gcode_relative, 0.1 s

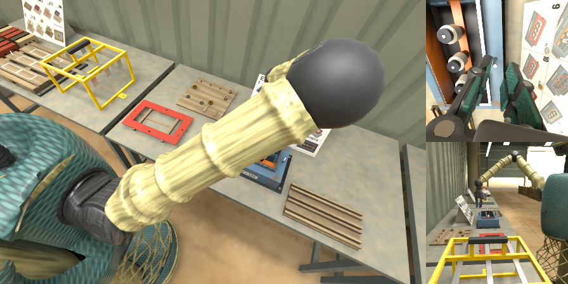R 666 -492 188, 0 0 -100, 91 -41 1, 24. Base. Camera 16 -474 863, 55 17 -82, 37 -93 5

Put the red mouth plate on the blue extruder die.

G4 P0
